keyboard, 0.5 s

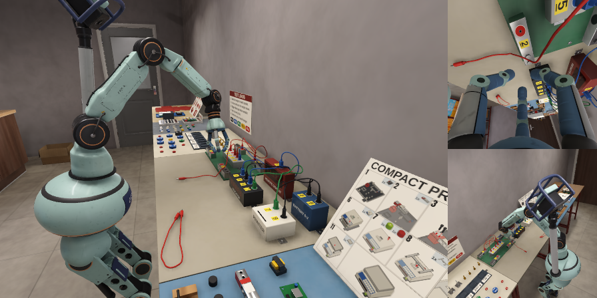R -29 367 1053, 13 92 -37, 83 -31 -46, 32, tips 0 -24 147, 21 12 146, -21 12 147. Base. Camera 499, 0 33 94, 100 1 0

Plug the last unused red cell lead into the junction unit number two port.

> a43 f4 s130 i12 e15 j19
